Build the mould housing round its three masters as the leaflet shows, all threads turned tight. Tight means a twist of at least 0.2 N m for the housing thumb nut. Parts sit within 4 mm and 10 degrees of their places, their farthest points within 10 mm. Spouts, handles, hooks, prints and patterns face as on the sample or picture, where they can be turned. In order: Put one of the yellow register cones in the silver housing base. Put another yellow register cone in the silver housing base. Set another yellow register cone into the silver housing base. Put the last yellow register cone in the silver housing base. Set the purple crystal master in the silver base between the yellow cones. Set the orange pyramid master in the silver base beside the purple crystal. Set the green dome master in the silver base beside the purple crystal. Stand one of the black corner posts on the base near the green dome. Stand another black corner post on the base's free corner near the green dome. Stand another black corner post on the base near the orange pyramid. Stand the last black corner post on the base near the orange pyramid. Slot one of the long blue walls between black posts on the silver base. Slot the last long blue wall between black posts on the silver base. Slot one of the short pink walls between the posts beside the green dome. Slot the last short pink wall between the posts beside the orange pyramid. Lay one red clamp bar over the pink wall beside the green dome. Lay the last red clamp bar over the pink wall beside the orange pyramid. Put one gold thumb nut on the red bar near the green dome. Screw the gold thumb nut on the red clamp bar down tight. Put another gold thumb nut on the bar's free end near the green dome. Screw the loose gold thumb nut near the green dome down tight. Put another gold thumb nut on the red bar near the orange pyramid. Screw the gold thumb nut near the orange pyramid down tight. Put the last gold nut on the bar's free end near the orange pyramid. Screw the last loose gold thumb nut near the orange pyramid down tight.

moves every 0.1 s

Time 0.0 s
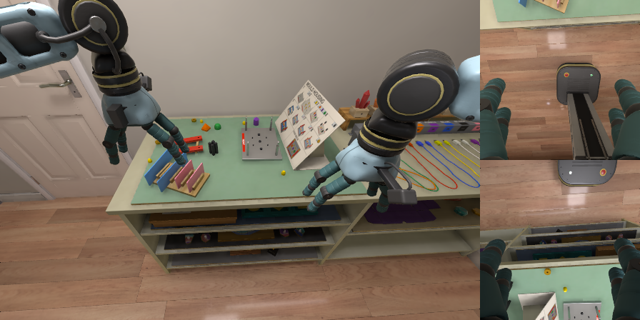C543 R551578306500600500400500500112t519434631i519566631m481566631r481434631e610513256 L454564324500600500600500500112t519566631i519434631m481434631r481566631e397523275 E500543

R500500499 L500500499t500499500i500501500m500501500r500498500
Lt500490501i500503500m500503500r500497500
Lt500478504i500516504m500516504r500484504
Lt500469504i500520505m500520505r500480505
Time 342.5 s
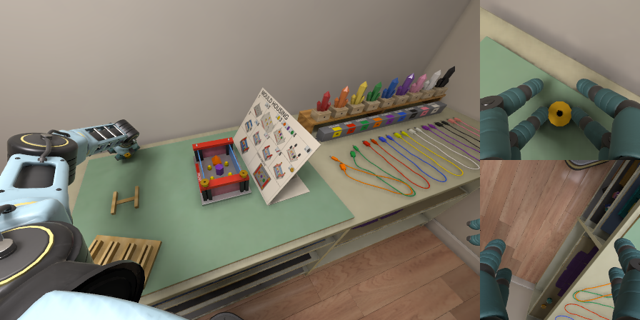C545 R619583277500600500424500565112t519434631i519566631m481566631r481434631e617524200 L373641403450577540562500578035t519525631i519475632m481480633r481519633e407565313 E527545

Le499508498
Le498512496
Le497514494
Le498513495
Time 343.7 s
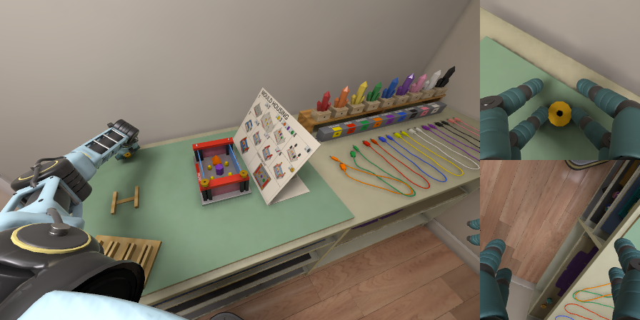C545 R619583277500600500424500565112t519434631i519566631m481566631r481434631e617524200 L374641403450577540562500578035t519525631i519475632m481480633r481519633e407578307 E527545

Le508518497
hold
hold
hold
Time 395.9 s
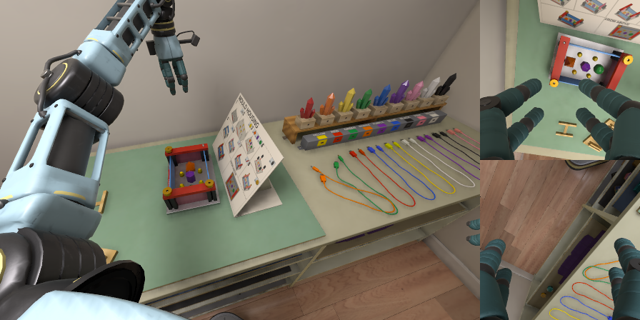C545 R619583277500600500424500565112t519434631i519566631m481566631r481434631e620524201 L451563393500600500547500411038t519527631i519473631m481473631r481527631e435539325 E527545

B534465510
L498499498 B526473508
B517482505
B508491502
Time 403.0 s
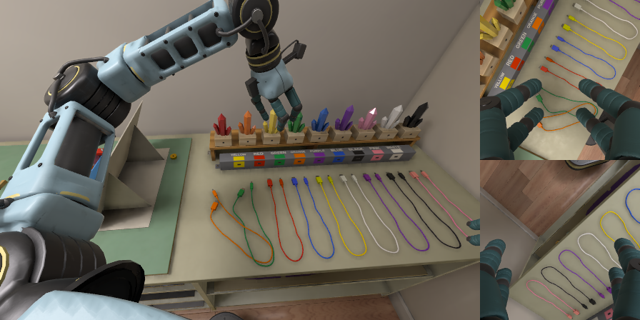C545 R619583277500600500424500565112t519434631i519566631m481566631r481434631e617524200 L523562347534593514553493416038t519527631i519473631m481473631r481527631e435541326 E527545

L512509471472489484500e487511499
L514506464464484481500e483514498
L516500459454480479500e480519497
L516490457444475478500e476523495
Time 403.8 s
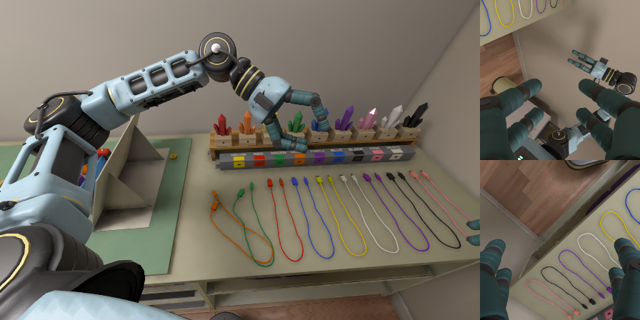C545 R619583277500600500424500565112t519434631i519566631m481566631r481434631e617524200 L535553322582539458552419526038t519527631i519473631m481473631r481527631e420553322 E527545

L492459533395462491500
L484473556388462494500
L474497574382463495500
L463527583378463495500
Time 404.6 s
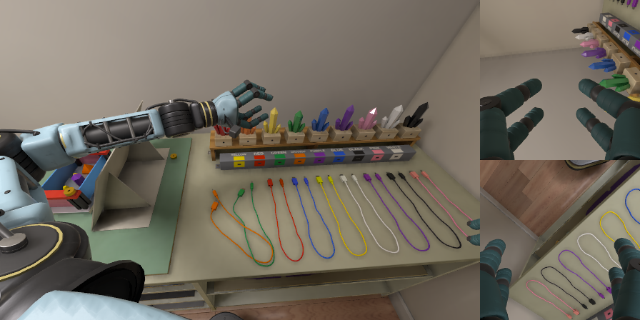C545 R619583277500600500424500565112t519434631i519566631m481566631r481434631e617524200 L512568366587512547493599488038t519527631i519473631m481473631r481527631e396558303 E527545

L431601490401448495500
L437577477420448496500
L446552475438450497500
L453532478453452498500
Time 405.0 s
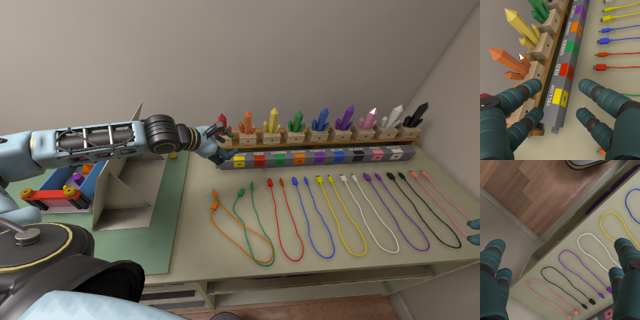C545 R619583277500600500424500565112t519434631i519566631m481566631r481434631e617524201 L489599361557564552535538415038t519527631i519473631m481473631r481527631e391554295 E527545

L460519483465455498500e496497495
L464511486474458499500e497499497
L469505488480462499500e498500498
L473502489485467499500e498500499
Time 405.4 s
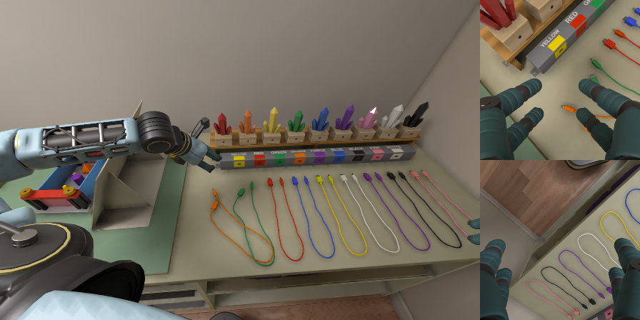C545 R619582277500600500424500565112t519434631i519566631m481566631r481434631e617524200 L475605356533581548576508436038t519527631i519473631m481473631r481527631e390552293 E527545

Re501500501 L478501491489472499500e499506499
L482501492492478500500
L488500494495484500500
L492500496497490500500
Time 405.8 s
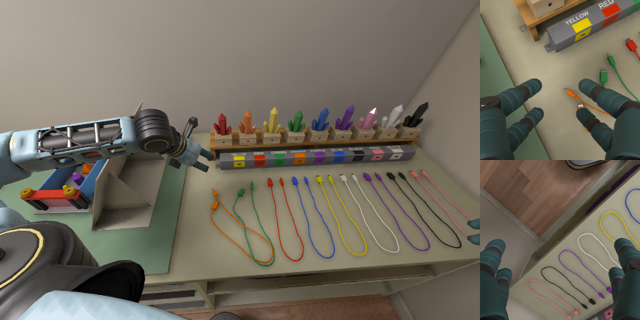C545 R619583277500600500424500565112t519434631i519566631m481566631r481434631e617524201 L468605353521586547591501458038t519527631i519473631m481473631r481527631e389554292 E527545

hold
hold
hold
L493504509497492501500
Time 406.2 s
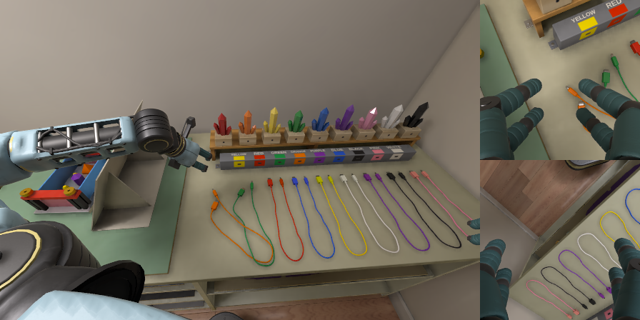C545 R619583277500600500424500565112t519434631i519566631m481566631r481434631e617524201 L467605353518587547593500464038t519527631i519473631m481473631r481527631e389554292 E527545

L485510520493482502500
L475516533489472502500
L469520541487465502500e518503528
L465522545487462501500e521502530
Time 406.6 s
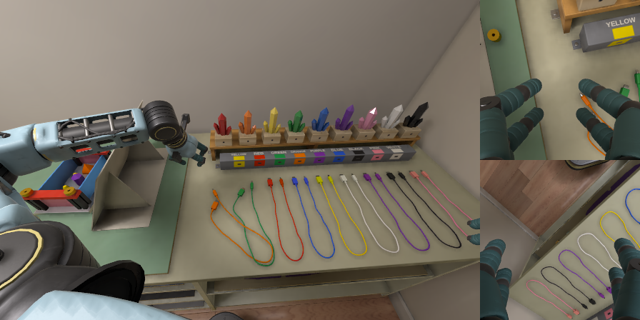C545 R619583277500600500424500565112t519434631i519566631m481566631r481434631e617524201 L459611363504592539600499492038t519527631i519473631m481473631r481527631e393555299 E527545

L464523545487461500500e523501531
L465523544487461498500
L466522543488462497500
L466523541489463495500
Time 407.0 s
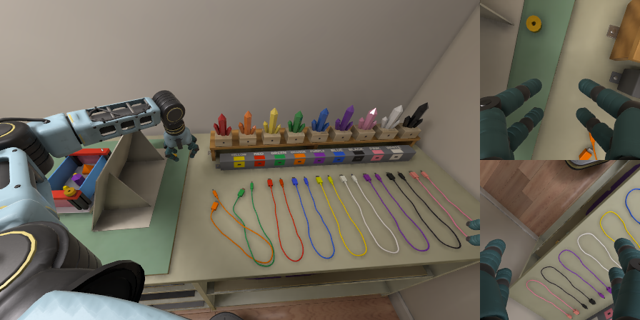C545 R619583277500600500424500565112t519434631i519566631m481566631r481434631e617524200 L447620379491597521592500539038t519527631i519473631m481473631r481527631e402556309 E527545

L467525540490464494500
L468527539491464493500
L470528537492465492500
L476527529494470493500
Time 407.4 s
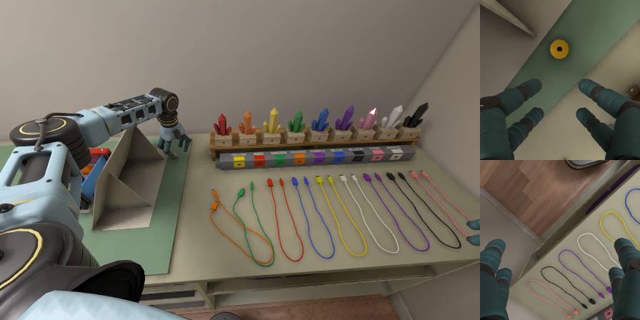C545 R619583277500600500424500565112t519434631i519566631m481566631r481434631e617524200 L435629392495600504567501575038t519527631i519473631m481473631r481527631e415561318 E527545

L483524520496477494500
L490516510499486497500
hold
hold
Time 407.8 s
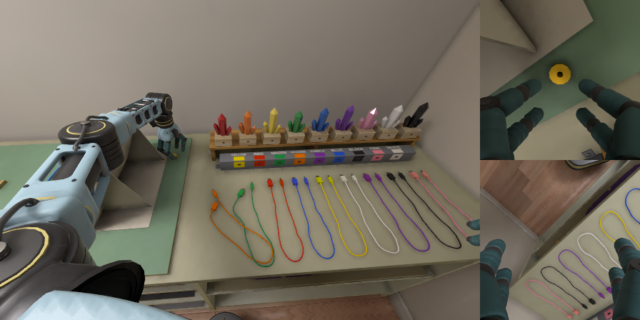C545 R619583277500600500424500565112t519434631i519566631m481566631r481434631e617524200 L431636397500600499550501587038t519527631i519473631m481473631r481527631e425565323 E527545

hold
hold
hold
hold
L501499498
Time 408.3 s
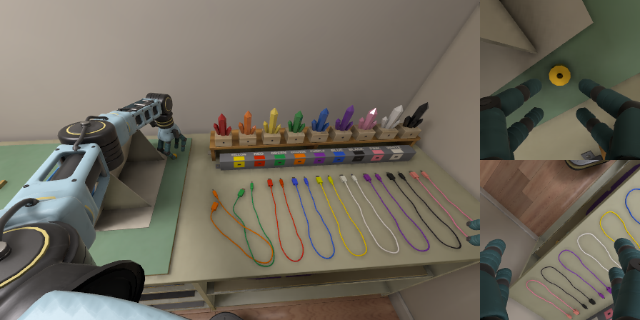C545 R619583277500600500424500565112t519434631i519566631m481566631r481434631e617524200 L431636398500600500549500587038t519527631i519473631m481473631r481527631e425565323 E527545

hold
hold
hold
L500505498t500498500i500503500m500503500r500497500
L500511498t500495499i500509498m500509498r500491498
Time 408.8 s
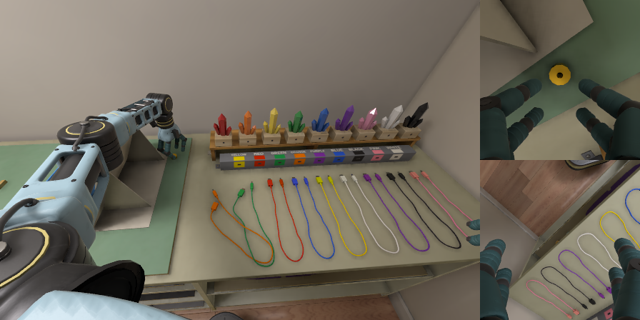C545 R619583277500600500424500565112t519434631i519566631m481566631r481434631e617524200 L431636398500600500549500587037t519527631i519473631m481474631r481527631e425565323 E527545

L500515498t500498500i500503500m500503500r500497500
L500515498i500499501m500499501r500501501
L501513498
L500511499
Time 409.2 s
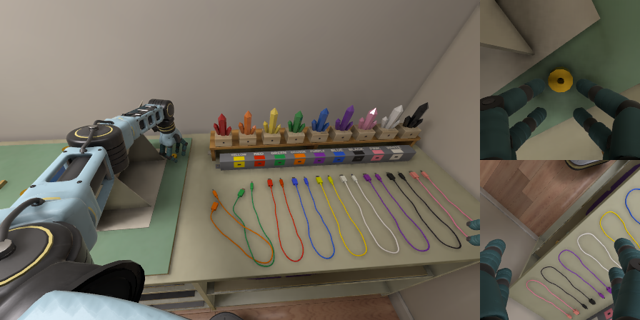C545 R619583277500600500424500565112t519434631i519566631m481566631r481434631e617524200 L431641397500600500549501587032t519525631i519476631m481477631r481523631e427568323 E527545

L500507499i500499500r500501500
L500504499m500499500
hold
L500500498
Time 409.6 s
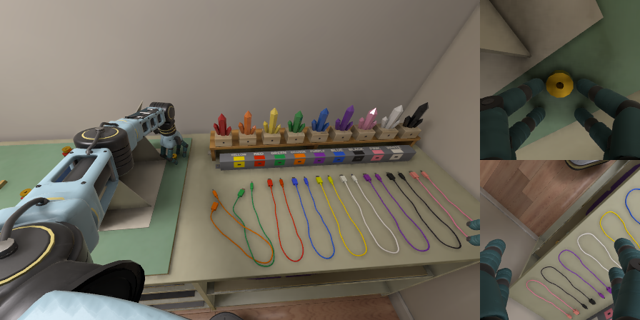C545 R619583277500600500424500565112t519434631i519566631m481566631r481434631e617524200 L431644398500600500549500587034t519525631i519475631m481475631r481525631e429569323 E527545

hold
hold
hold
Lt500491501i500505500m500506500r500495500
hold
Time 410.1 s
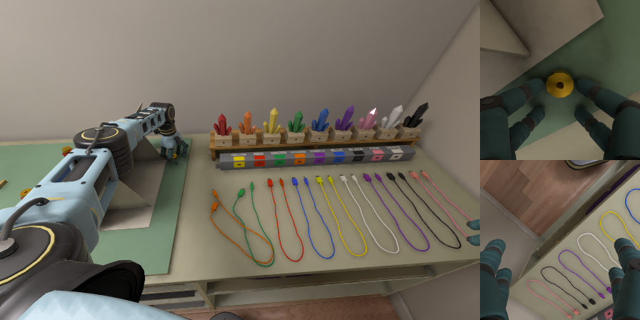C545 R619583277500600500424500565112t519434631i519566631m481566631r481434631e617524200 L431644398500600500549500587031t519523631i519476631m481476631r481524631e429569323 E527545

L500499499500500499500t500495500i500505500r500495500
Li500501500m500506500r500495500
Lt500497499i500502499m500503500r500497500
Lt500493498i500508498m500506498r500494498
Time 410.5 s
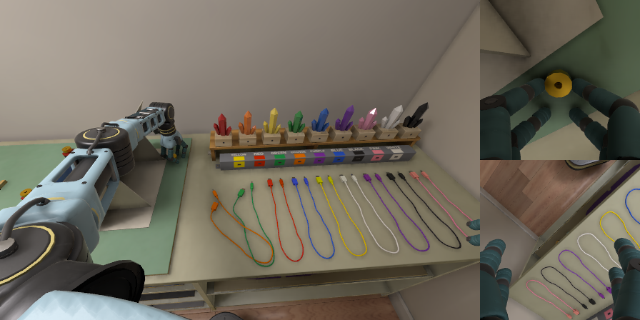C545 R619583277500600500424500565112t519434631i519566631m481566631r481434631e617524200 L431644398500600500549500587026t519519631i519477632m481483631r481518631e429569324 E527545

Lt500489496i500515495m500511495r500489495
Lt500487495i500519493m500514494r500486494
hold
L500499498t500489496i500519493r500494498
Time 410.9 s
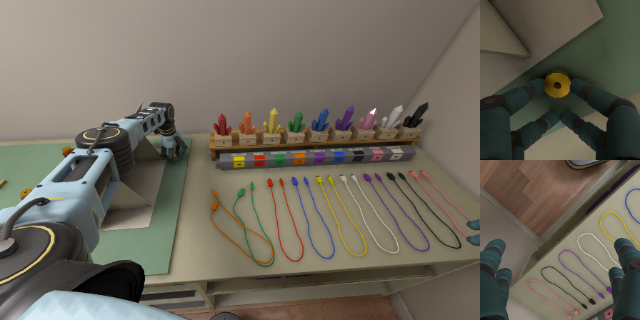C545 R619583277500600500424500565112t519434631i519566631m481566631r481434631e617524200 L431644398500600500549500587022t519516631i519478631m481494627r481507627e429569324 E527545

Lm500503499
hold
hold
L502486496500503500500
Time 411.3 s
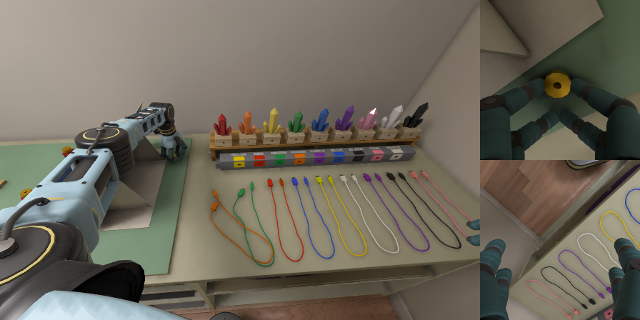C545 R619583277500600500424500565112t519434631i519566631m481566631r481434631e617524200 L431644398500600500549500587022t519516631i519478631m481493627r481507627e429569324 E527545

L505473493500508500500
L509457487500515500500e467476491
L514447481500520500500e465473487
L518442476500524500500e467474485
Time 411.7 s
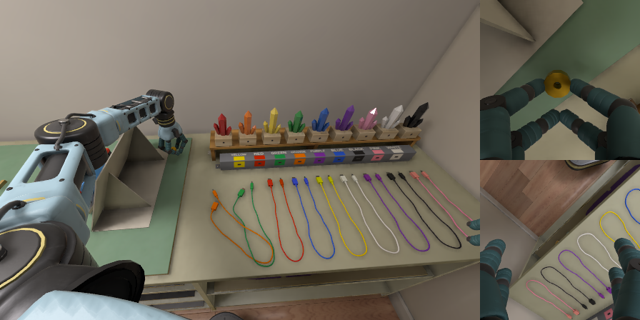C545 R619583277500600500424500565112t519434631i519566631m481566631r481434631e617524200 L435629393500600500565500576022t519516631i519478631m481493627r481507627e419562320 E527545

L520441473500526500500e474479488
L521442473499526500500e480482488
L522443472499526500500e485485491
L522443472499526500500e490487493
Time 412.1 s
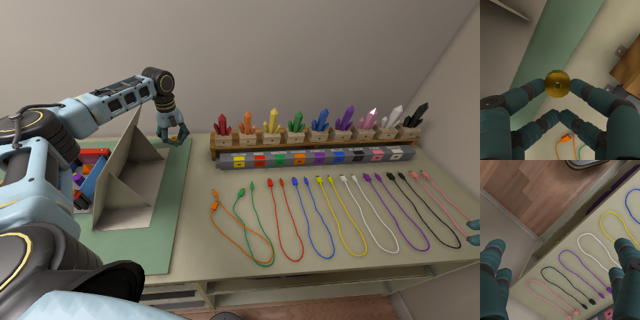C545 R619583277500600500424500565112t519434631i519566631m481566631r481434631e617524200 L443609384499600501585500552022t519516631i519478631m481493627r481507627e409555315 E527545

L522443471499526500500e493486494
L523444470499526500500
L523445469499526500500
L524445469499526499500
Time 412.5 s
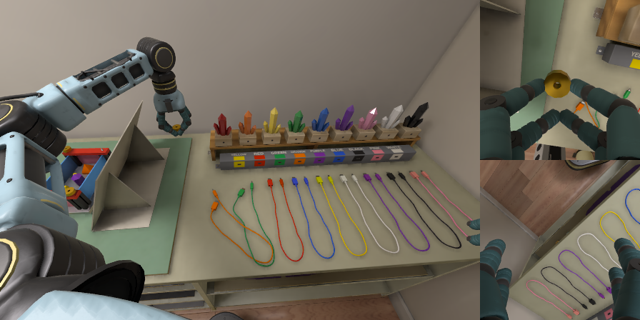C545 R619583277500600500424500565112t519434631i519566631m481566631r481434631e617524200 L450592375499600501596500527022t519516631i519478631m481493627r481507627e406550313 E527545

L524445469498526500500
L524446469498527500500
L525447468499527500500
L526447467499526500500e511477504
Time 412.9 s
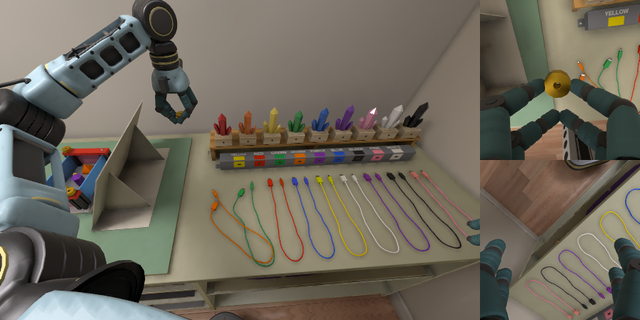C545 R619583277500600500424500565112t519434631i519566631m481566631r481434631e617524200 L459571363499600501600501490022t519516631i519478631m481493627r481507627e408546314 E527545

L525450466499525500500e510470501
L522460470499522500500e509470499
L517473475499517500500e507478499
L511486485499510500500e504488499
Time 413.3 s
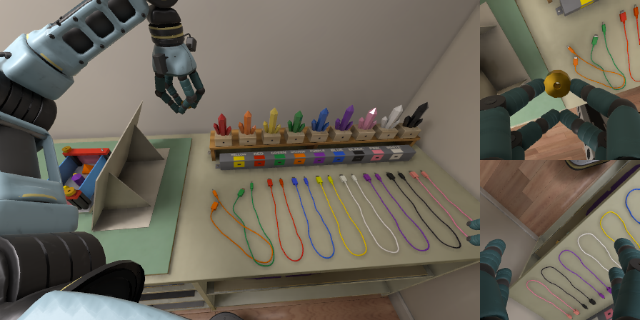C545 R619583277500600500424500565112t519434631i519566631m481566631r481434631e617524200 L467558354499600500594501466022t519516631i519478631m481493627r481507627e411537314 E527545

hold
hold
hold
hold
hold
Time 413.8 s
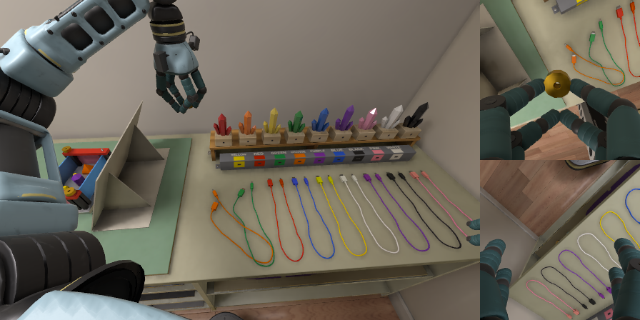C545 R619583277500600500424500565112t519434631i519566631m481566631r481434631e617524200 L467557353499600500593501464022t519516631i519478631m481493627r481507627e411536314 E527545

B497505500
B492513500
B486523500
L493500499500500499500 B481532501
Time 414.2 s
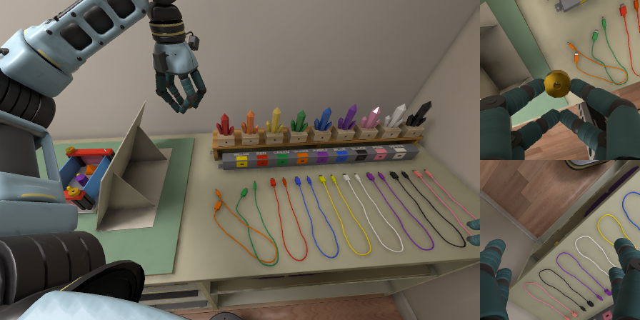C545 R618584277499600500424499565112t519434631i519566631m481566631r481434631e615524200 L467557352498600500593501464022t519516631i519478631m481493627r481507627e409536313 E527545

B476540501
L496500499 B472547501
B469552500
B467555500
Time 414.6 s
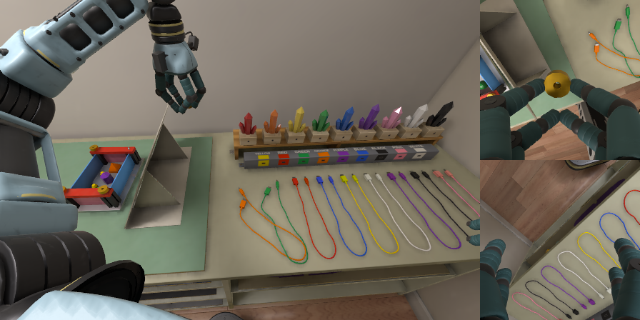C545 R619583277500600500424500565112t519434631i519566631m481566631r481434631e617524200 L467557352499600499593501464022t519516631i519478631m481493627r481507627e411536313 E527545

B466557501
B465557501
B466556501
B468553501
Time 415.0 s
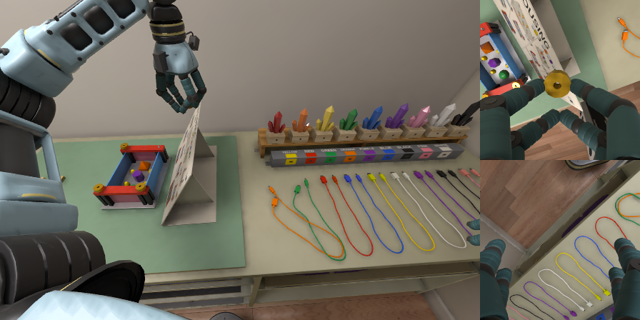C545 R619583277500600500424500565112t519434631i519566631m481566631r481434631e618524200 L467557353499600499593500464022t519516631i519478631m481493627r481507627e411536314 E527545

B471549501
B474543501
B478536500
B483528500
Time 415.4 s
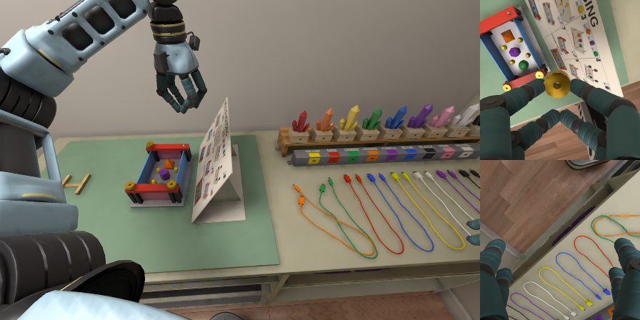C545 R619583277500600500424500565112t519434631i519566631m481566631r481434631e618524200 L468557353500600499593500464022t519516631i519478631m481493627r481507627e413536314 E527545

B489518500
B495509500
hold
hold
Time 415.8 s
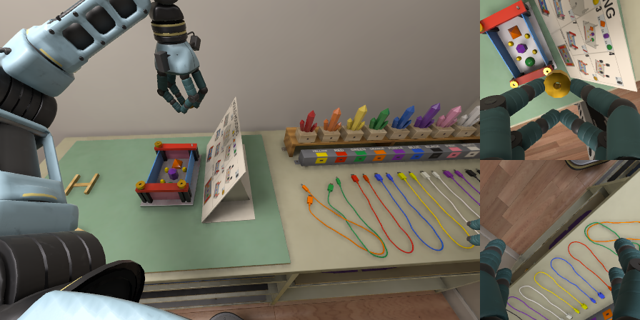C545 R620583277500600500424500565112t519434631i519566631m481566631r481434631e618524201 L468557353499600499593500464022t519516631i519478631m481493627r481507627e412536314 E527545

hold
hold
hold
hold
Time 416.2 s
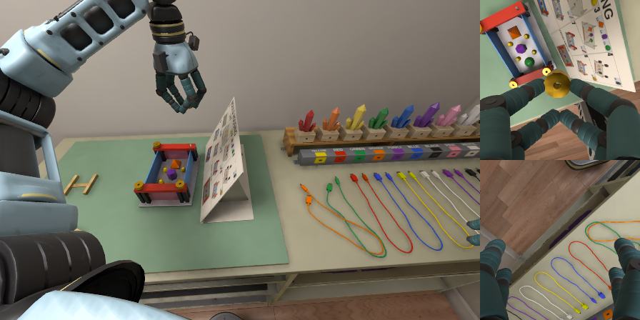C545 R619583277500600500424500565112t519434631i519566631m481566631r481434631e617524200 L467557353499600499593500464022t519516631i519478631m481493627r481507627e411536314 E527545

hold
hold
L496509509500510500500
L490519519500521500500
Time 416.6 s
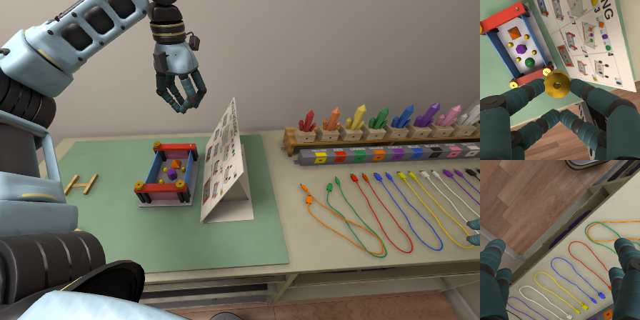C545 R619583277500600500424500565112t519434631i519566631m481566631r481434631e617524200 L467558353499600500592501461022t519516631i519478631m481493627r481507627e411536314 E527545

L485530530500533500500
L483536536500540500500t500490497i500520493
L482541540500544500500
L482543540501546500500
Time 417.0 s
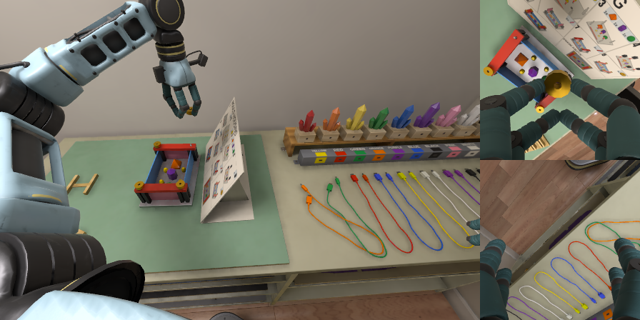C545 R619583277500600500424500565112t519434631i519566631m481566631r481434631e617524200 L462570366499600499566500425022t519517631i519479631m481493627r481507627e411541315 E527545

L482544540501546500500
L482544539501546500500e509509508
L482545538501546500500e510508507
L482546537501546500500
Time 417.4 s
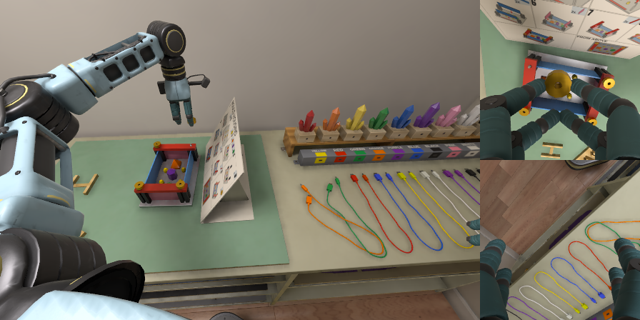C545 R619583277500600500424500565112t519434631i519566631m481566631r481434631e617524200 L456586380499600499516499401022t519517631i519479631m481493627r481507627e414545318 E527545

L483547536501546499500
L484548535501546500500
L486551532501546500500
L488551528502545500500
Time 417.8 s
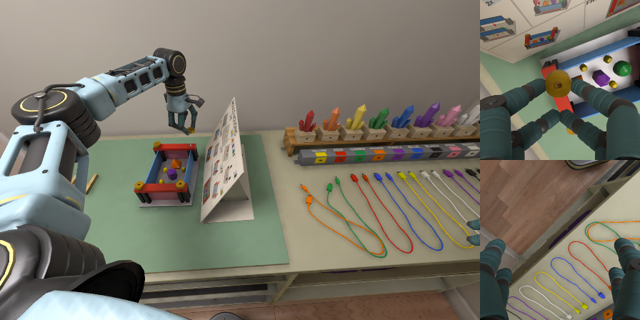C545 R619583277500600500424500565112t519434631i519566631m481566631r481434631e617524200 L450604393499600499460499408022t519517631i519479631m481493627r481507627e421550322 E527545

L491545519501538500500
L494536511501529500500
L498521504501518500500
L499509501
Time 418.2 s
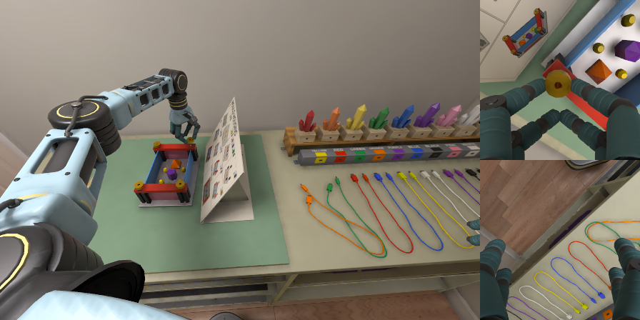C545 R619583277500600500424500565112t519434631i519566631m481566631r481434631e617524200 L447618398499600500428499430022t519517631i519479631m481493627r481507627e427556324 E527545

hold
L500499499
hold
hold
L499500499501499499500
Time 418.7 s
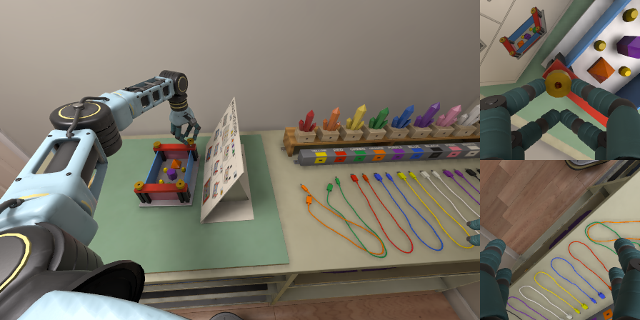C545 R619583277500600500424500565112t519434631i519566631m481566631r481434631e617524200 L447618399499600500427500432022t519517631i519479631m481493627r481507627e427556324 E527545

L498502499502499498500
L498504499
L499504499
L499504499
